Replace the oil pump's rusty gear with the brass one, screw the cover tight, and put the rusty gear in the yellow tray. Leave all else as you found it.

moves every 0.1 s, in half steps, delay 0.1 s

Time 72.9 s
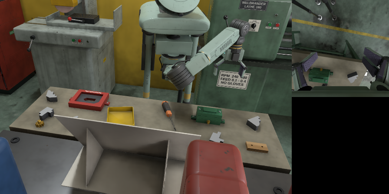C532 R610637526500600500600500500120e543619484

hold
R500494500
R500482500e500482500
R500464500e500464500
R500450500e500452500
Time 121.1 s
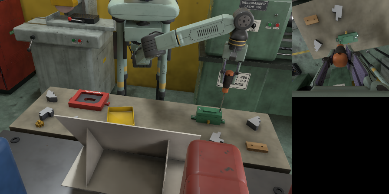C532 R590614473500600500404500529031e512591495

R498506499499378502500
R498508499499380502500e502512492
R498508499499380502500e499506496
R499508498500378500500e497502497
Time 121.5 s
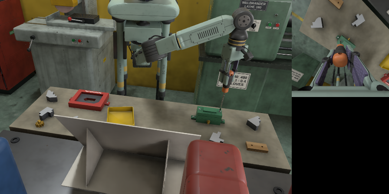C532 R590614473500600500415500447031e512594494

R499506498501380502500e498502501
R499508498499380502500
R499508498500378500500e499504498
R499508496500380500500e496500499
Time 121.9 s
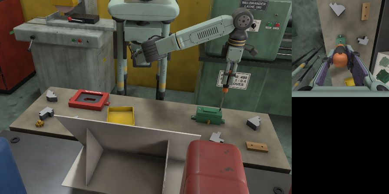C532 R590614473500600500476500403031e512595493

R499508496500378500500e496500499
R501508496499380502500e501502498
R501508496499380502500e501502498
R501508496500378500500e501502498
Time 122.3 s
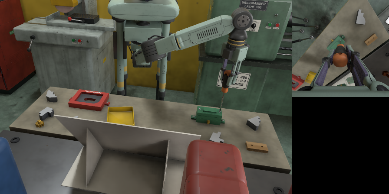C532 R589614472500600500557500418031e512594494

R501508498500378500500e498504499
R501506498500378500500e501504498
R503506497500378500500e501502498
R503506497500378500500e502502499
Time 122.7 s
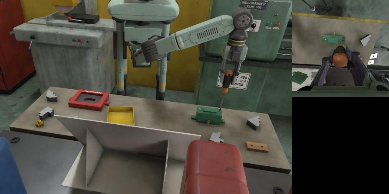C532 R590614472500600500600500501031e512594494

R502506499500378500500e502502499
R502506499500380500500e501502498
R502506501500386500500e501502498
R502506501500426500500
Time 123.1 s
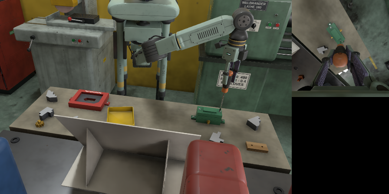C532 R590614472500600500565500576031e513594494

R502506501500468500500
hold
hold
R501490498500502500500e500486508
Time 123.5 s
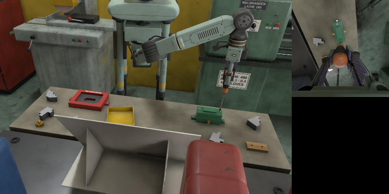C532 R590614472500600500537500593031e513595494

R498478499500508500500e500472516
R489476503500538500500e490470516
R480488505500570500500
R472496503500596500500
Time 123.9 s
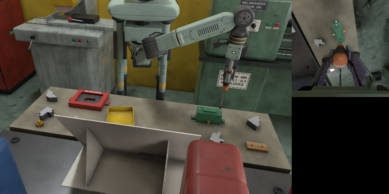C532 R589611472500600500547500588031e512591496

R468500502500610500500
R472498505500618500500
R478500507500616500500e471486507
R480500505502618501500e477496502
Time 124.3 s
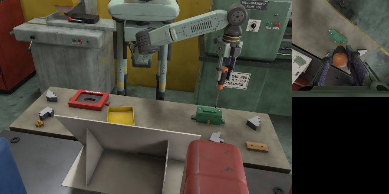C532 R583611473500600499595500532031e505586498

R481500503502620499500e480502499
R482500504500618500500e482502499
R484498504500616500500e484500500
R484498506500618500500e484498500
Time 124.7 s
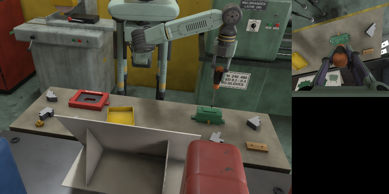C532 R579611474500600500586500449031e500586498

R484500506500618500500e483500502
R484500504500616500500e485500500
R484500504502616501500e485500500
R484500504502618501500e485498500
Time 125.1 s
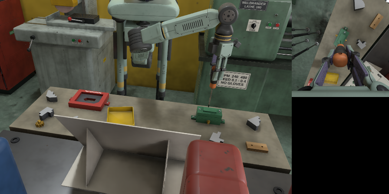C532 R577611475500600500529500404031e497586498

R486500505500618500500e485498502
R486498505500616500500e485500502
R486498505500620500500e487500501
R487500503500618500500e487500501
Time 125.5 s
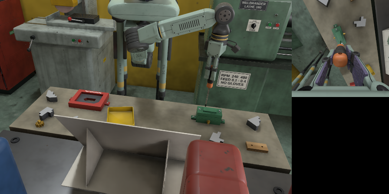C532 R573611476500600500438500421031e493585499

R487500503499618502500e487500503
R485500502500618500500e487500501
R487500503500616500500e487498503
R489500501500616500500e489498501
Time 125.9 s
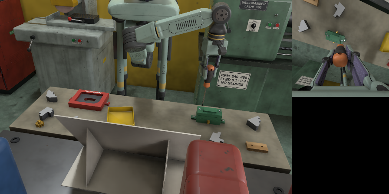C532 R570611477500600500400500495031e490585499

R492500500500616500500e494500500
R496500499500616500500e498500499
R499500498502612501500e500500500
R501504498500590500500e500500500
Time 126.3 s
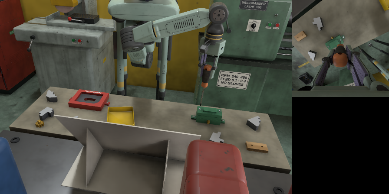C532 R568611477500600500423500563031e488585499

R501510498500562500500
R501516498500532500500
R500518500e493508494
R500518500500502500500e494512492
